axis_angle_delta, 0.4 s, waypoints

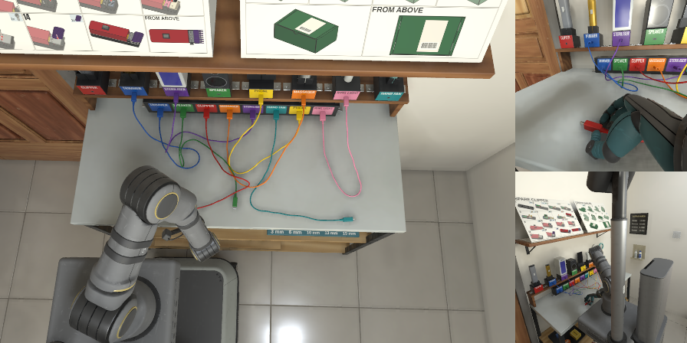R 336 -40 -1, 11 72 -69, 99 -15 0, 8, tips 15 24 90, 15 54 91, 5 37 62. Base. Camera 95 -307 1145, 29 1 -96, 2 -100 0

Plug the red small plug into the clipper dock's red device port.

position: 0.0 0.1 -0.1; rotation: 0.13 0.99 -0.01 0.4; gripper: 0.4; thumb: -0.1 0.0 0.0; index: 0.0 -0.6 0.1; middle: 0.0 0.0 0.0
base: 0.0 0.0 0.0
